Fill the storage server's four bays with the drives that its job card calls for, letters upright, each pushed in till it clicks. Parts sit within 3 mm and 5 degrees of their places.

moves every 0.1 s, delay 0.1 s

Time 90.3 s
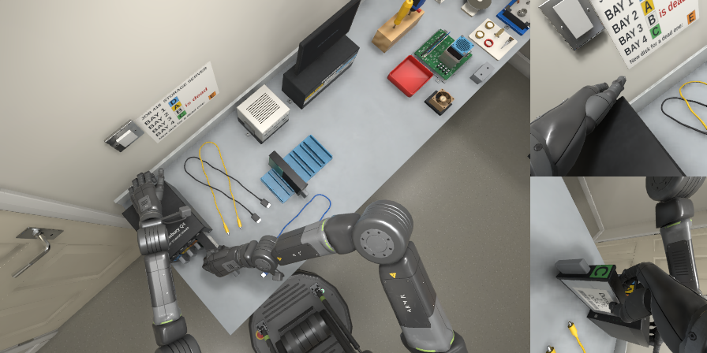C577 R464742249456580542427497431021t515532624i524568625m507568625r490543556l478542551e557649259 L418742297497594534550531419000t565404580i523420605m505416611r487422606l468432591e448713184

R497497504
R497497504
R497497503
R497497503
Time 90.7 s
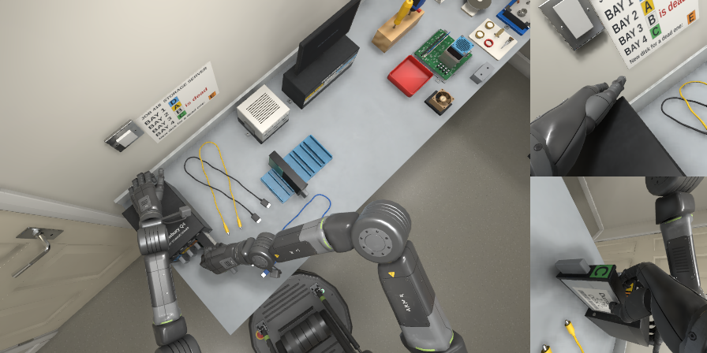C577 R463742251456580542427497431021t515532624i524568625m507568625r490543556l478542551e557650259 L418742297497594534550531419000t565404580i523420605m505416611r487422606l468432591e448713184

R497497503
R497497504
R497497504
R497497503
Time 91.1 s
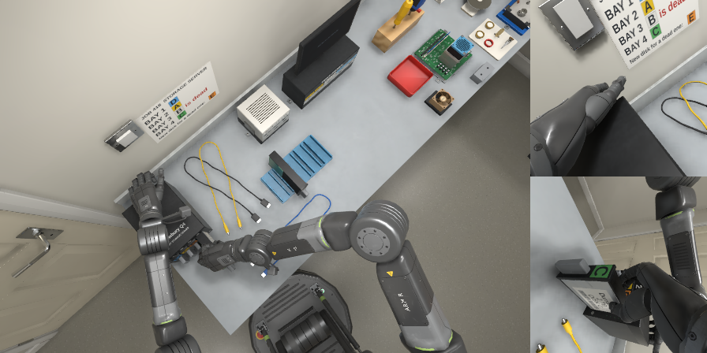C577 R461742253456580542427497431021t515532624i524568625m507568625r490543556l478542551e556651259 L418742297497594534550531419000t565404580i523420605m505416611r487422606l468432591e448713184

R497497503
R497497504
R498497503
R498497503
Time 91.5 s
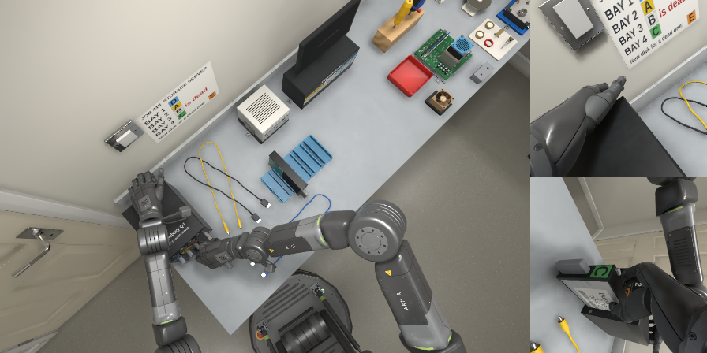C577 R459742254456580542427497431021t515532624i524568625m507568625r490543556l478542551e556653259 L418742297497594534550531419000t565404580i523420605m505416611r487422606l468432591e448713184

R497497504
R497498504
R498497503
hold
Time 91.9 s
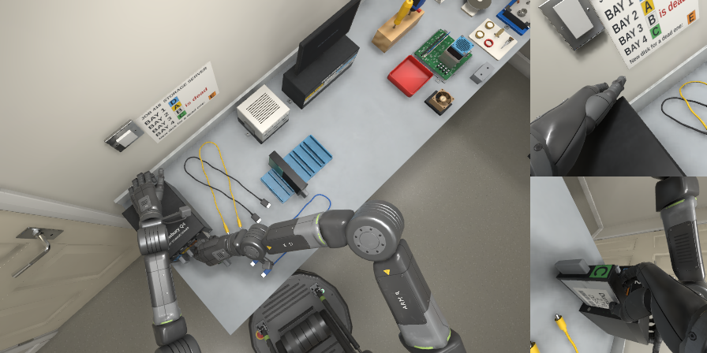C577 R458742256456579542427497431021t515532624i524568625m507568625r490543556l478542551e556654260 L418742297497594534550531419000t565404580i523420605m505416611r487422606l468432591e448713184

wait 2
R500499499t500512496i499494498m499493497
Rt499500500i500499500m500499500
R499498499t500499500i500501500m500501500
R498498500t500499500i500502500m500502500
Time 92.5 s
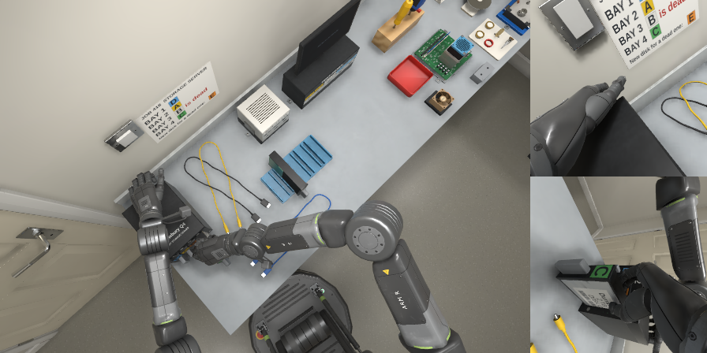C577 R457742256456579542427497431023t515531624i524568625m507568625r490543556l478542551e555655260 L418742296497594534550531419000t565404580i523420605m505416611r487422606l468432591e448713184

R497499500t500499500i500503500m500502500
R499500498t500498500i500503500m500503500
R506499492t500490499i500507500m500507500r500499504l500498502
R514498485i500504500m500505500l501498503
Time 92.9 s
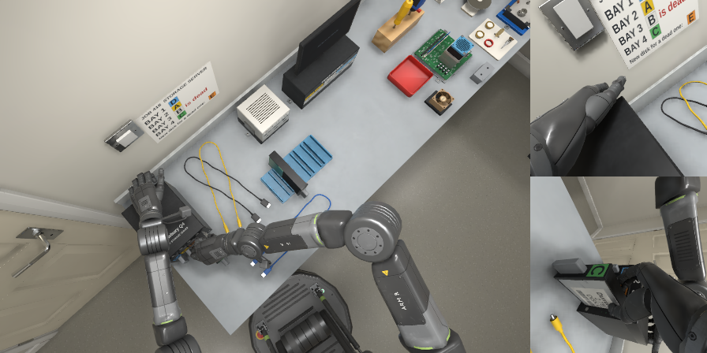C577 R456742257456579542427496431028t515528625i524571625m507571625r490543556l478542551e554655259 L418742297497594534550531419000t565404580i523420605m505416611r487422606l468432591e448713184

R523497476t500493500i499501500m500501500r500497504l501498506
R530497470r500499505
R535500467501500501500r500499505
R536506469503500501500r500500504l500500502e511496504
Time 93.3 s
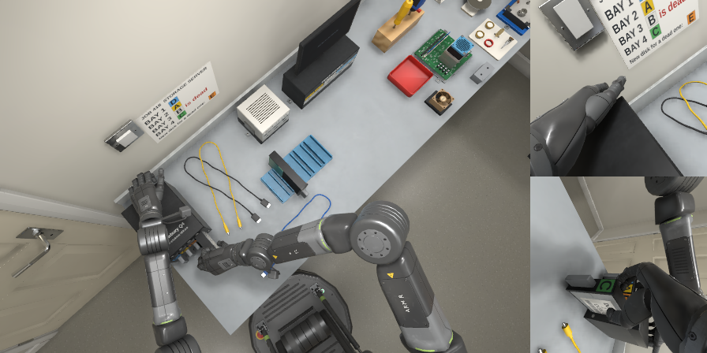C577 R463741248456579542427496431041t515519624i524574625m507575625r490540562l479539557e556649258 L418742297497594534550531419000t565404580i523420605m505416611r487422606l468432591e448713184

R536513473505500502500l500500502e513510510
R535519479506500503500e516525516
R531523485507500504500r500500501e518536519
R526523491506500504500e518541517
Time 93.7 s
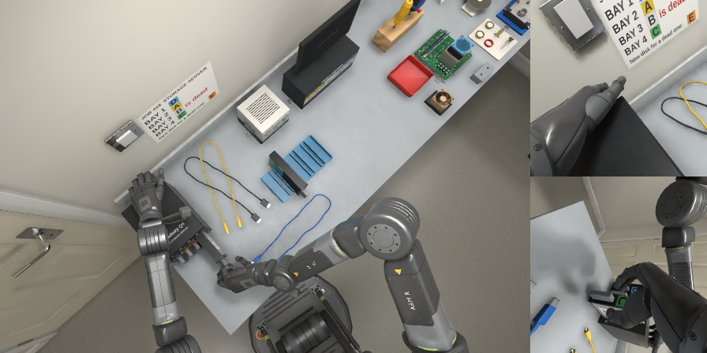C577 R477746238454575547427498431040t515519624i523574625m507574625r490540565l479539559e562652262 L418742296497594534550531419000t565404580i523420605m505416611r487422606l468432591e448713184

R513520501504500502500e516536513
R500514509e513528509
R490506513e509519505
R488503513500500500500e503510502
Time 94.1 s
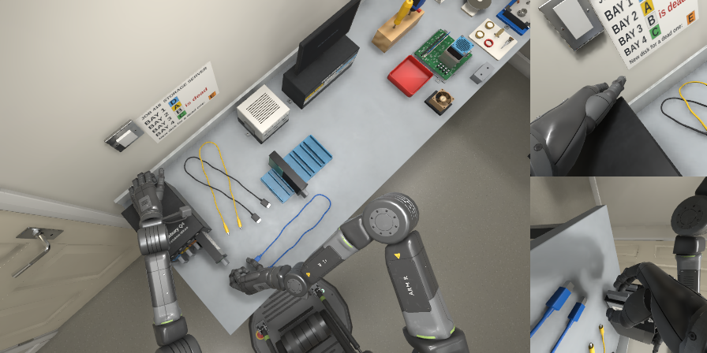C577 R483754238451571551427500431040t515519624i523574625m507574625r490540566l479539559e568666267 L418742297497594534550531419000t565404580i523420605m505416611r487422606l468432591e448712184

R485499516
R483499518
R479497523
R476499527m498503502
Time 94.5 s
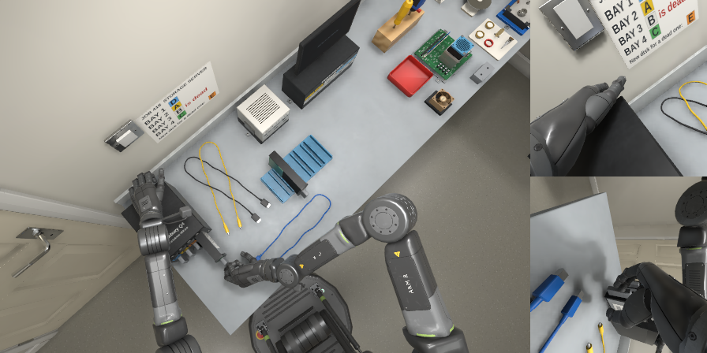C577 R478755242451571551428500431039t515519624i523574625m507572623r490540566l479539559e568668268 L418742296496594534550531419000t565404580i523420605m505416611r487422606l468432591e448713184

R476500526m498504502
R478499524
R481498520m499503502
R485498517m499503502
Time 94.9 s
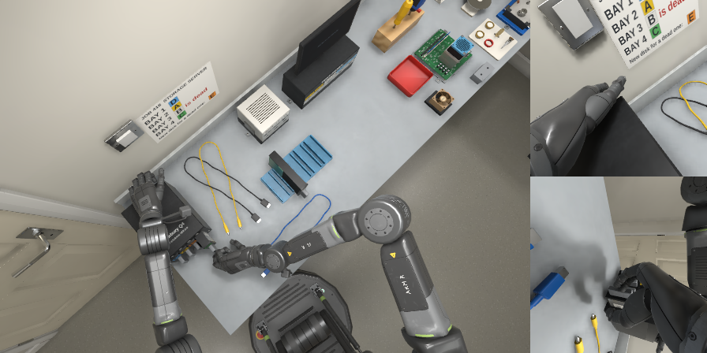C577 R469755252451571551428500431040t515519624i523574625m506574625r490540566l479539559e565669267 L418742297497594533550531419000t565404580i523420605m505416611r487422606l468432591e448712184

R487498515 L502499498
R489498513 L503499498
R493498509 L503499497
R496498505m500503501 L504499496
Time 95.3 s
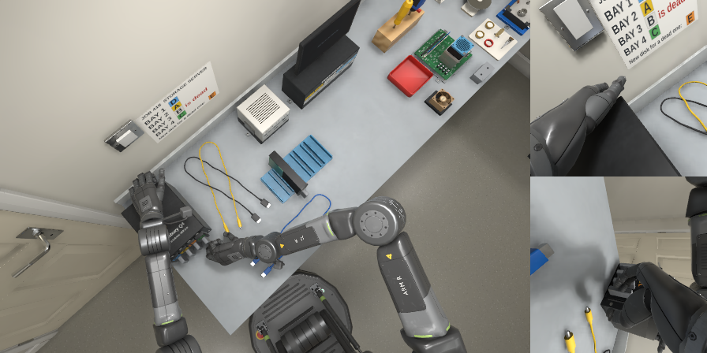C577 R464755258451571551428500431040t515519624i523574625m506574626r490540566l479539559e563670266 L419742296497594534550531419000t565404580i523420605m505416611r487422606l468432591e448713184

R497498505 L504499495
R496498506 L504499496
R496499508m499504501 L504499496
R495499509 L504499496
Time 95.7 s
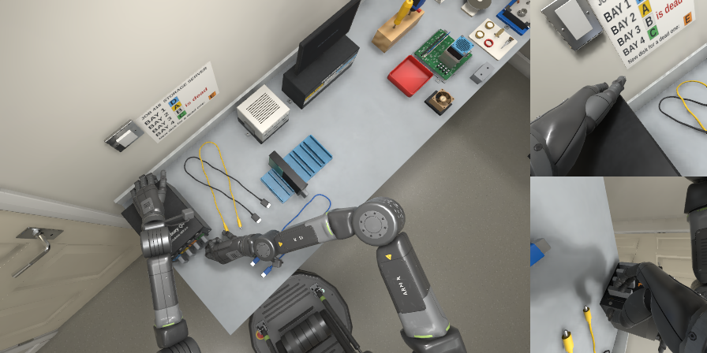C577 R464755258451571550428500430040t515519624i523574625m507573625r490540566l479539559e563671266 L420742295496594534550531419000t565404580i523419605m505416611r487422606l468430591e447714182

R495498510m498505502 L504500496
R494498511m498505503 L504500497i500503499l500504499
Rm497506504 Li500504499
Li500505499l501506498
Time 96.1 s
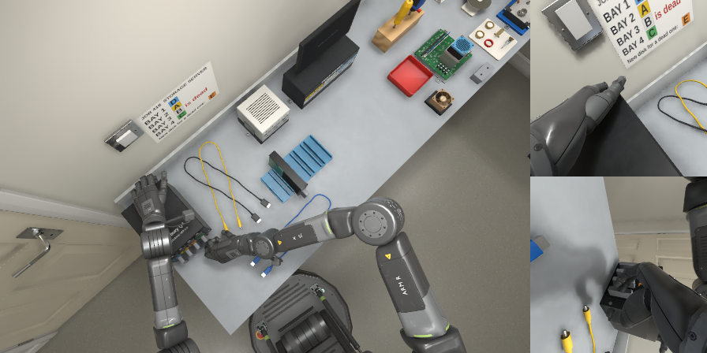C577 R463755259451572549429500429040t515519624i523574625m507573623r490540566l479539559e563671266 L420742294497594533550530419000t565404580i523416606m505416611r487422606l468428592e447715181

Rm497507505 Li500506498l501507498
Rm497508505 Li500507498
Ll501508497
R498498507t500495500i500506500m496516504 L501499500i501508498
R503498501t500489500i500512500m495524503 L496499505l502509497
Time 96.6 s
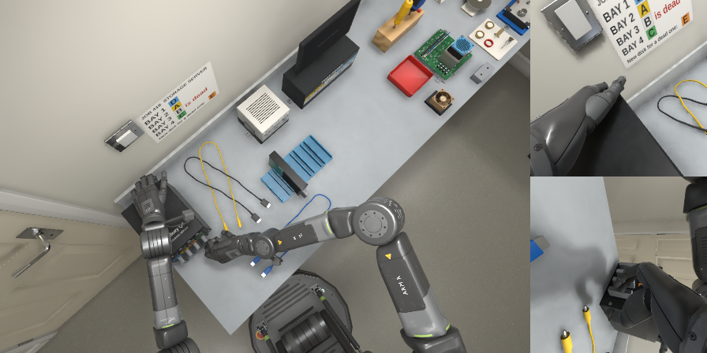C577 R463755258450572549429499429040t515519624i523574625m507572624r490540566l479539559e563671266 L420742294497594533549530418000t565404580i523417605m505416611r487422606l468429592e447715181

R509497494t500486500i500514500m494530502 L494491507i500508498
R515494486m495529500e505490501 L495476505
R526489483m500510499e513484503 L498463500i500499501e498490504
R537482485m504492499e525478505 L500459493502500502500i500495501l499496502e489489496
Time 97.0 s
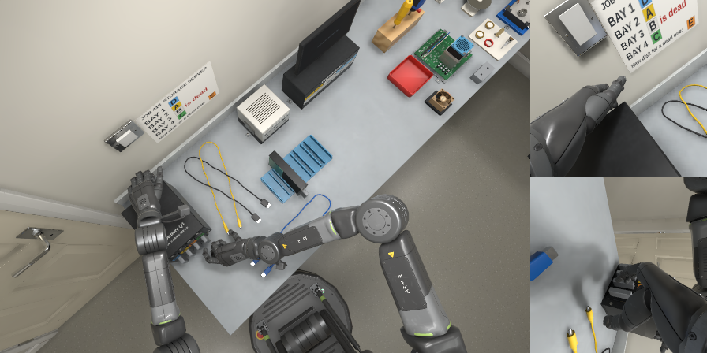C577 R468754256451571551428500431076t515505625i523588625m501603626r490540566l479539559e565670267 L418736297497594533550530419000t565404580i523425603m505416611r487422606l469437589e447711184

R545474489m504487500 L502463481503500504500i500495501l499495502
R548469490m503490499 L502471467505500506500l499495502
R545468490 L503480455506499507500
R538471491 L502484450507499508500
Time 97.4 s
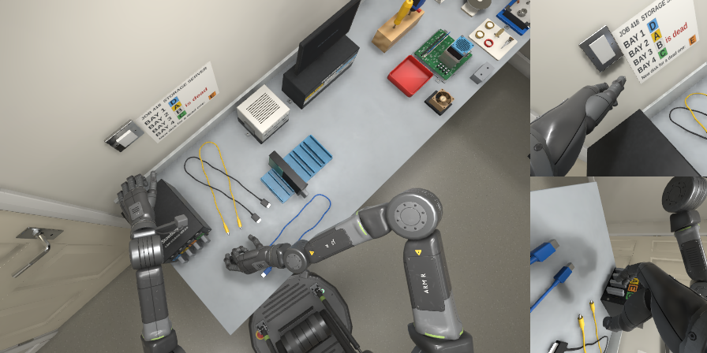C577 R485743251451570551427500431071t515504624i523589625m506591625r490540566l479539559e578660269 L418723288491592538548537421000t565404580i523420604m505416611r487422606l469432591e441712178

R529475493m500499500 L503485448507500508500
R521482495 L503487448507500508500
R512489497 L503486449507500508500
R506495499 L503487449507500508500
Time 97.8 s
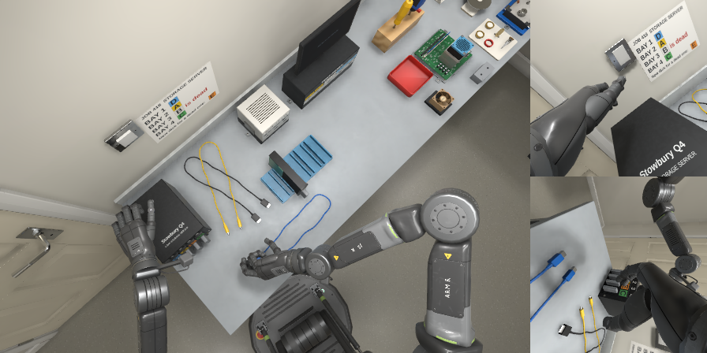C577 R496735249451571551427500431070t515504624i523589625m506589625r490540566l479539559e591651267 L419717268480586547544551426000t565404580i523420604m505416611r487422606l468431591e435721158

L503487452507500508500e490505450
L502488456506500507500
L502490465505500505500
L501493475503500504500
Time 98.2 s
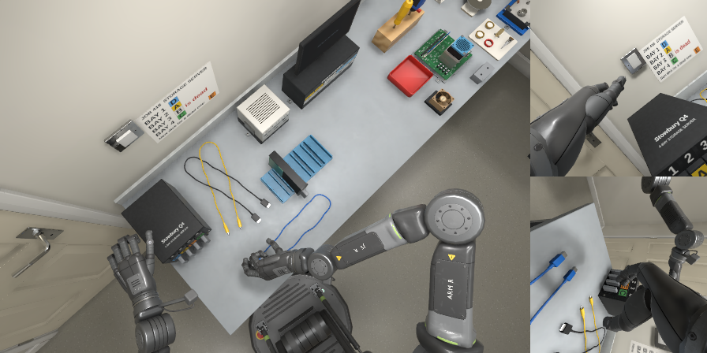C577 R497734249451571551427500431070t515504624i523589625m506589625r490540566l479539559e592650267 L419712250472579555538562431000t565404580i523420604m505416611r487422606l468431591e431724138

L501496486
L501498494500500501500
hold
hold
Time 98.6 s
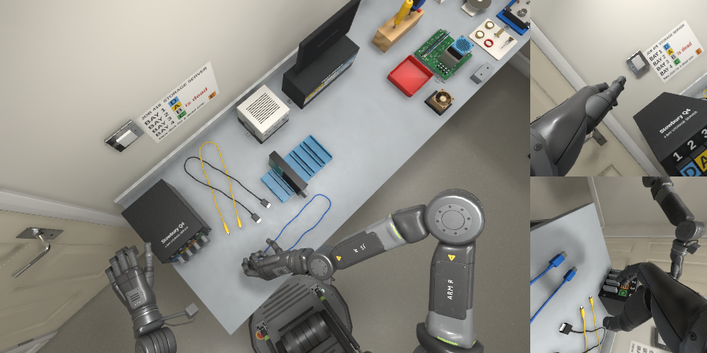C577 R496734249452571551427500431070t515504624i523589625m506589625r490540566l479539559e592649267 L420711245470577557536564432000t565404580i523420604m505416611r487422606l468431591e430724131

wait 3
L502499500
hold
hold
L501498500
